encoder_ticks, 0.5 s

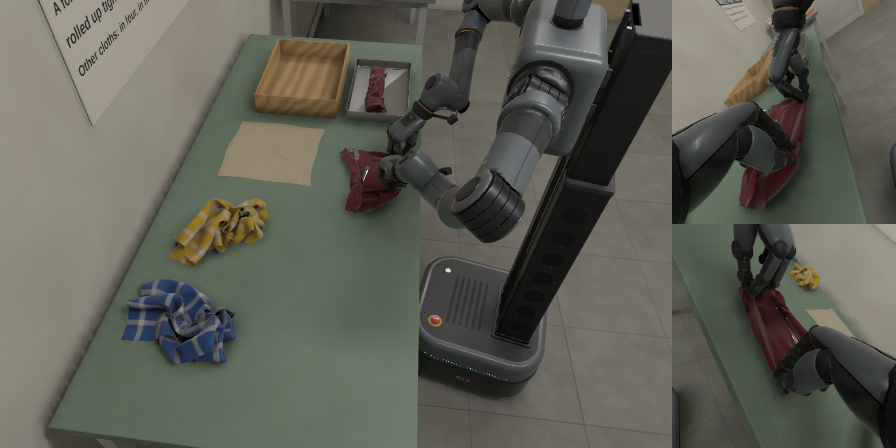R joints 48 60 -97 134 4 -51 71, 365 -18 21, 1 1 -100, 73 68 2, 0, tips 15 41 124, 24 48 124, 6 50 126, -14 43 56. L joints 20 91 -76 141 -4 -18 56, 346 138 46, 9 -11 -99, -60 79 -14, 0, tips 17 -38 124, 24 -52 125, 6 -48 125, -14 -42 56. Torso joints 666. Base. Camera 164 1127 963, 23 -64 -73, -94 -34 1
2592,2729,947,3570,2090,1468,2857,0,15,41,124,24,48,124,6,50,126,-14,43,56,2276,3082,1189,3647,2007,1846,2690,0,17,-38,124,24,-52,125,6,-48,125,-14,-42,56,666,0,0,2048

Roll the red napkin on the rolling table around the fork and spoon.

2594,2727,946,3571,2096,1460,2854,0,18,44,121,25,56,125,6,53,123,-14,42,61,2276,3082,1189,3647,2007,1846,2690,0,20,-63,114,23,-39,120,6,-36,118,-13,-42,57,666,0,0,2048
